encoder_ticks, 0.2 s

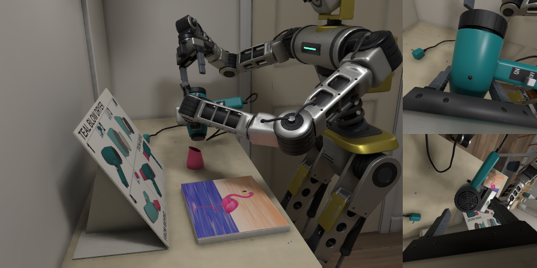R joints 60 45 -32 100 -80 100 -157, 446 -168 1057, 1 61 -79, -46 70 54, 92. L joints 55 18 -61 77 -69 62 -63, 452 -93 929, -21 -88 -42, -98 20 6, 77. Torso joints 395. Base. Camera 631 991 1248, -16 -93 -32, -98 19 -4
2732,2556,1682,3185,1141,3186,257,92,2679,2250,1353,2927,1265,2752,1335,77,395,0,0,2048

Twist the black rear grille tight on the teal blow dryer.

2723,2561,1688,3206,1119,3175,154,92,2679,2251,1355,2927,1267,2752,1335,67,396,0,0,2048
